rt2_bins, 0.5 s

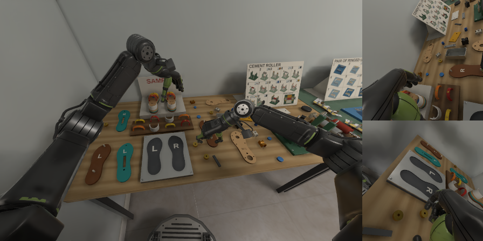R 438 -118 71, 1 -1 -100, -2 100 -1, 36, tips 15 12 111, 15 81 112, 6 43 75, -9 40 66, -21 39 60. L 567 53 253, 1 0 -100, -76 65 -1, 96, tips 15 12 123, 21 -106 124, 4 -106 125, -13 -107 122, -28 -104 102. Base. Head 1 44. Camera 98 8 543, 72 1 -69, 2 -100 1

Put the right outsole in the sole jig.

0 131 124 126 129 129 128 158 128 128 128 128 128 128 128 128 128 128 128 128 128 128 128 132 124 126 129 129 128 0 128 128 128 128 128 128 128 128 128 128 128 128 128 128 128 194 59 154 128 128
